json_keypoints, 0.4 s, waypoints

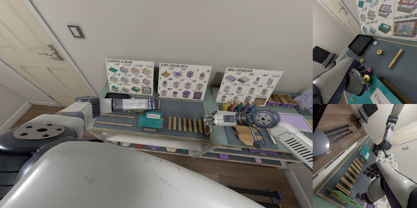R 469 -189 222, 35 7 -93, -25 97 -2, 60, tips 15 9 125, 21 84 125, 4 84 125, -12 85 122, -27 87 109. L 463 276 68, 0 0 -100, -11 -99 0, 21, tips 15 -29 124, 24 -64 125, 6 -65 125, -10 -40 65, -21 -39 58. Base. Head 21 55. Camera 117 26 770, 54 20 -82, 36 -93 0
{"right": {"points": [426.4, -196.7, 334.1, 478.7, -227.2, 223.0, 458.5, -150.0, 221.1], "thumb": [15.1, 9.3, 124.6], "index": [20.9, 83.9, 125.5], "middle": [3.9, 84.3, 125.5], "ring": [-12.5, 85.1, 121.9], "little": [-27.4, 86.8, 109.4]}, "left": {"points": [463.3, 276.0, 187.8, 461.3, 255.7, 67.9, 465.6, 296.0, 67.8], "thumb": [15.2, -28.6, 124.0], "index": [23.6, -63.8, 125.1], "middle": [6.3, -64.5, 124.8], "ring": [-10.2, -40.1, 64.5], "little": [-21.3, -39.3, 58.3]}, "base": [0.0, 0.0, 0.000], "head": [0.364, 0.958]}

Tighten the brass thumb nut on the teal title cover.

{"right": {"points": [426.2, -196.8, 334.3, 478.4, -227.0, 223.2, 458.4, -150.2, 221.3], "thumb": [15.2, 9.4, 124.6], "index": [20.9, 84.2, 125.5], "middle": [3.9, 84.5, 125.5], "ring": [-12.4, 85.4, 121.8], "little": [-27.0, 86.9, 109.3]}, "left": {"points": [464.0, 276.1, 187.6, 454.2, 269.4, 67.6, 473.6, 283.4, 67.6], "thumb": [15.9, -40.2, 121.3], "index": [22.5, -58.5, 124.0], "middle": [6.3, -60.9, 123.6], "ring": [-10.2, -40.0, 60.2], "little": [-20.5, -39.3, 54.7]}, "base": [0.0, -0.1, 0.000], "head": [0.363, 0.958]}
